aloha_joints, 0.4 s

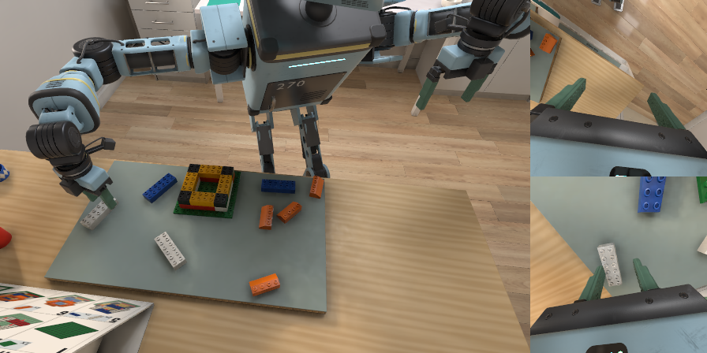R joints 95 96 -62 92 93 -90 34, 381 -633 77, 0 0 -100, 61 79 0, 50. L joints 150 44 -86 106 117 -106 66, 448 205 280, 0 0 -100, 0 100 0, 110. Torso joints 333. Base. Camera 889 -331 683, -61 15 -77, 24 97 0
[2.623, 0.767, -1.508, 1.842, 2.035, -1.851, 1.154, 1.00, 1.656, 1.678, -1.089, 1.609, 1.622, -1.575, 0.599, 0.46, 0.333, 0.000, 0.000, 0.000]

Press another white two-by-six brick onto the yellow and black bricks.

[2.623, 0.767, -1.509, 1.842, 2.035, -1.851, 1.154, 1.00, 1.633, 1.665, -1.100, 1.520, 1.614, -1.546, 0.566, 0.46, 0.333, 0.000, 0.000, 0.000]
